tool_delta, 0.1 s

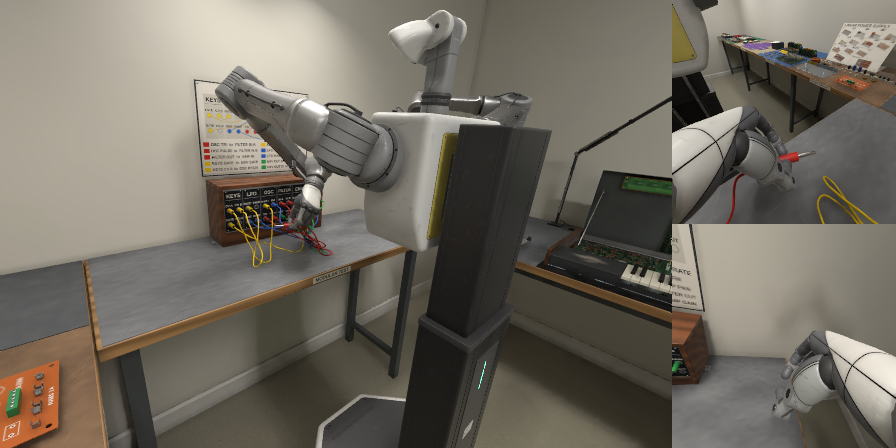R 218 118 1305, -26 96 -6, -21 0 98, 5, tips 17 35 123, 19 66 123, 7 47 80, -11 44 71. L -126 315 889, -52 85 -12, -35 -8 93, 0, tips 18 -39 122, 19 -62 123, 7 -48 67, -11 -46 60. Base. Camera 451, 2 32 95, 100 -6 0

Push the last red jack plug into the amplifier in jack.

R501500500500500500501t500500500i500500500m500500500r500500500 L483531470482497520501t502480491i504519489m500500500r500501500 B500500500
